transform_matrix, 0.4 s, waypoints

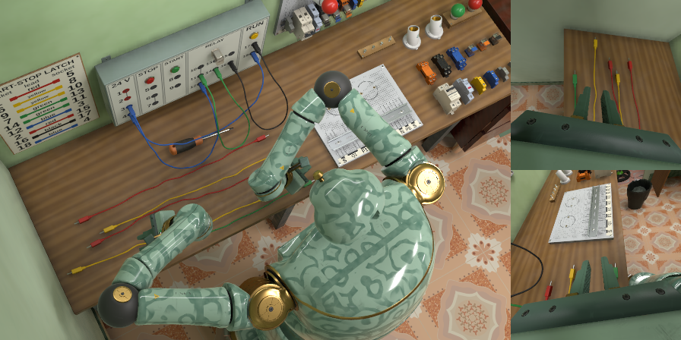R 340 -125 904, 5 -76 -65, -100 -5 -2, 21. L 410 360 914, 32 54 -78, 91 -40 10, 21. Base. Camera 17 493 2606, 21 -27 -94, -60 -79 10
right matrix: 0.018 -0.999 0.050 0.340 -0.647 -0.049 -0.761 -0.125 0.762 -0.019 -0.647 0.904; gripper: 0.021
left matrix: 0.256 0.913 0.319 0.410 0.743 -0.397 0.539 0.360 0.619 0.099 -0.779 0.914; gripper: 0.021
base: 0.000 0.000 0.000

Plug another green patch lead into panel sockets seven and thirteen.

right matrix: -0.101 -0.987 -0.127 0.306 -0.612 0.162 -0.774 -0.117 0.785 0.000 -0.620 0.849
left matrix: 0.102 0.990 0.097 0.385 0.735 -0.141 0.664 0.414 0.671 0.004 -0.742 0.849
